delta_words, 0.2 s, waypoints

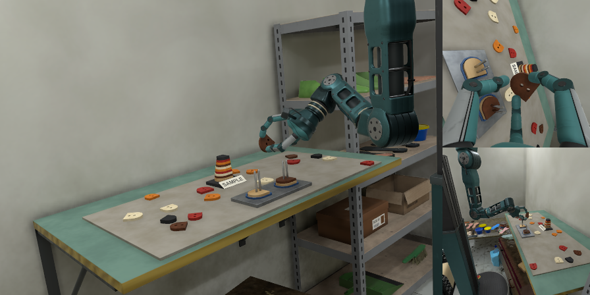R 119 249 1231, -77 50 40, 19 -42 89, 43, tips 0 -23 151, 29 17 153, -29 17 153. Base. Camera 409, -2 20 98, 99 11 0

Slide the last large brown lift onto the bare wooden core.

R left 23 down 1 near 16 tipnear 22 cw 4 tipleft 4 close 15t500500500i492495497m507496497 B500500500
